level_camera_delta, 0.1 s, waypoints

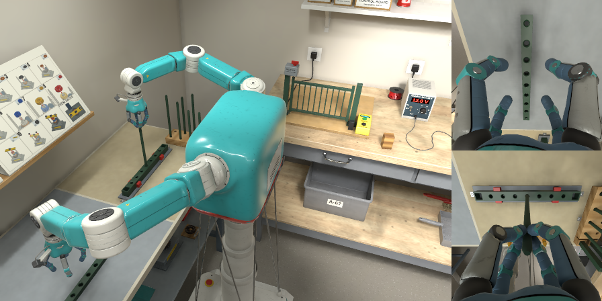R -376 867 1376, -1 100 0, 91 1 41, 7, tips 0 -10 123, 11 0 123, 0 11 123, -10 0 123. L -502 983 753, 1 100 0, -90 1 -44, 68, tips 0 41 123, 41 0 123, 0 -41 123, -41 0 123. Base. Camera 1132, -1 59 81, 100 1 0

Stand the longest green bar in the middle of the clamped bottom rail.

R501481502500501500507t500496500i504500500m500504500r496500500 L500499501500501500501t500500499i500500500m500500500r500500500 B501500501
